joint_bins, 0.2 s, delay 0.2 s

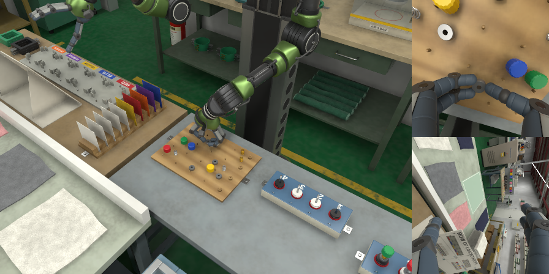R joints 14 16 117 0 -109 0, 649 -363 401, 87 -22 -44, 43 -11 90, 126, tips 0 -75 146, 12 74 147, -12 74 147. L joints -12 -3 84 38 -64 107, 442 79 17, 0 0 -100, 30 -96 0, 12, tips 0 15 129, 12 -14 130, -12 -14 130. Torso joints 819. Base. Camera 1138 626 897, -56 -45 -69, -61 79 -1

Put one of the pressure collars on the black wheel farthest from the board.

128 128 128 128 128 128 255 128 128 128 128 128 128 128 128 128 155 125 135 130 118 121 18 128 128 128 128 128 128 128 128 128 128 128 128 128
